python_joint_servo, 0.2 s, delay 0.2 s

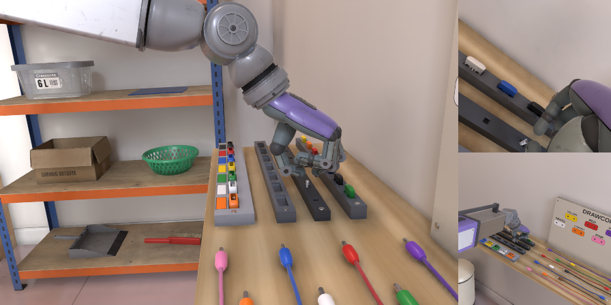R joints -21 75 167 -10 -41 18, 737 254 26, -3 0 -100, 99 15 -3, 0, tips 18 36 104, 19 60 104, 6 36 86, -9 31 78, -18 32 70. Torso joints 697. Base. Camera 740 -242 212, -22 94 -28, 98 21 -5
arm.servo_j([-0.363, 1.312, 0.167, -0.182, -0.715, 0.316])
arm.gripper.move(0.000)
arm.move_thumb(0.018, 0.036, 0.104)
arm.move_index(0.019, 0.060, 0.104)
arm.move_middle(0.006, 0.036, 0.086)
arm.move_ring(-0.009, 0.031, 0.078)
arm.move_little(-0.018, 0.032, 0.070)
torso.move(0.697)
base.move(0.000, 0.000, 0.000)

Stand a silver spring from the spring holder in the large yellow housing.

arm.servo_j([-0.371, 1.343, 0.196, -0.202, -0.925, 0.494])
arm.move_thumb(0.018, 0.037, 0.103)
arm.move_index(0.019, 0.059, 0.103)
arm.move_middle(0.006, 0.036, 0.087)
arm.move_ring(-0.009, 0.031, 0.077)
arm.move_little(-0.017, 0.033, 0.070)
